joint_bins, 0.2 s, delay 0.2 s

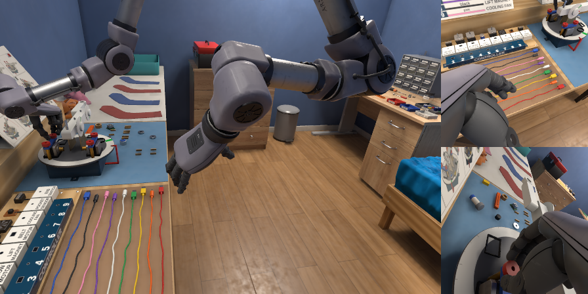R joints 14 8 61 -17 -109 134, 353 -424 140, -12 2 -99, -77 -63 8, 20, tips 15 29 124, 22 63 124, 5 65 125, -12 43 56, -28 40 51. L joints -35 26 138 51 -86 0, 180 210 268, -53 -26 -81, -77 55 32, 96, tips 15 12 123, 26 -105 124, 5 -106 125, -16 -106 122, -40 -102 103. Torso joints 772. Base. Camera 493 598 568, -60 -65 -46, -75 66 5

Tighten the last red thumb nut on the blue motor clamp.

128 128 128 128 128 128 74 129 125 128 128 130 128 128 130 128 128 128 128 128 128 128 128 128 128 128 128 128 255 128 128 128 128 128 128 128 128 128 128 128 128 128 128 128 128 128 128 128
